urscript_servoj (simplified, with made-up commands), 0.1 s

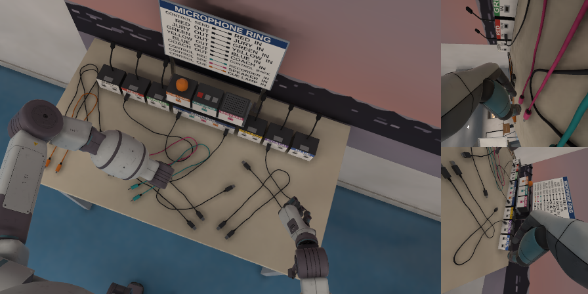R joints -10 60 15 127 53 -43 -47, 560 -443 215, 62 -35 -70, 50 87 1, 11, tips 21 36 153, 23 81 155, 8 54 93. L joints 91 24 -129 99 53 -115 105, 533 270 31, -40 72 -57, -83 -54 -11, 12, tips 21 -35 153, 23 -81 155, 9 -55 92. Torso joints 547. Base. Camera 218 -181 1477, 34 5 -94, 34 -94 7
right: servoj([-0.1822, 1.0547, 0.2616, 2.2158, 0.9171, -0.7545, -0.8240])
right: rq_move(231)
right: set_thumb([0.021, 0.036, 0.153])
right: set_index([0.023, 0.081, 0.155])
right: set_middle([0.008, 0.054, 0.093])
left: servoj([1.5969, 0.4225, -2.2572, 1.7293, 0.9329, -2.0065, 1.8273])
left: rq_move(230)
left: set_thumb([0.021, -0.035, 0.153])
left: set_index([0.023, -0.081, 0.155])
left: set_middle([0.009, -0.055, 0.092])
set_torso([0.547])
set_base([0.000, 0.000, 0.0000])

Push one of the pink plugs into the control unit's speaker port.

right: set_index([0.023, 0.080, 0.155])
right: set_middle([0.008, 0.055, 0.092])
left: servoj([1.5890, 0.4196, -2.2575, 1.7185, 0.9275, -2.0016, 1.8285])
left: rq_move(229)
left: set_thumb([0.020, -0.035, 0.153])
left: set_index([0.023, -0.080, 0.155])
